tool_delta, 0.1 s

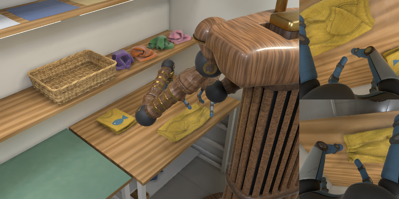R 374 1108 1633, -2 98 17, -100 -3 6, 60, tips 0 -40 179, 145 0 158, 0 40 179, -146 0 157. L 89 1067 1542, 0 100 0, -40 0 -92, 24, tips 0 22 179, 146 0 158, 0 -21 179, -146 0 157. Base. Camera 1196, -2 55 83, 100 3 0

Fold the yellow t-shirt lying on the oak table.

R504497495493497494501t500501500i500500500m500500500r500500499 L500500500500500500501t500500500i500500500m500500500r500500500 B500500500
